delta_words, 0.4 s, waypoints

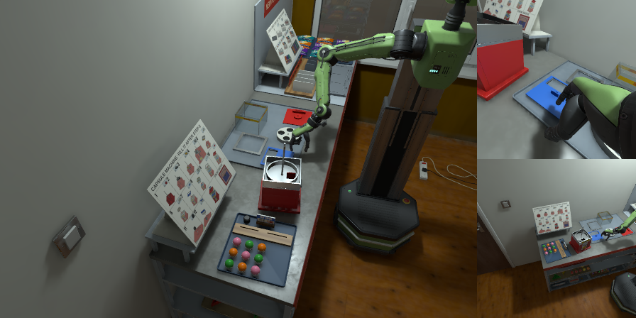R 286 1143 1327, -3 94 -33, -100 0 8, 36, tips 15 11 125, 15 82 126, 6 43 74, -10 40 66. Base. Camera 1210, -1 67 74, 100 2 0

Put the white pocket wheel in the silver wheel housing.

R right 1 tipaway 0 open 1t500500500i500500500m500500499r500500500 B500500385
